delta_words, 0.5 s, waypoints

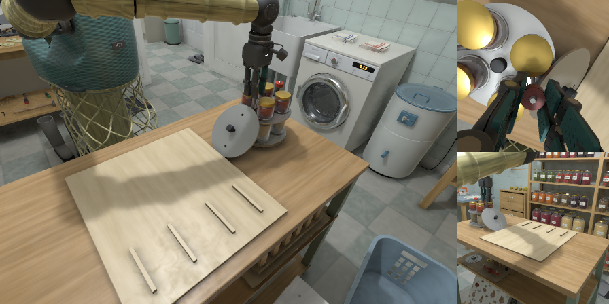R 97 363 736, 1 100 0, -66 0 -75, 25. Base. Camera 565, 2 65 76, 100 -3 0

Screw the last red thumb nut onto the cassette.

R left 1 cw 60 close 6 B500500500
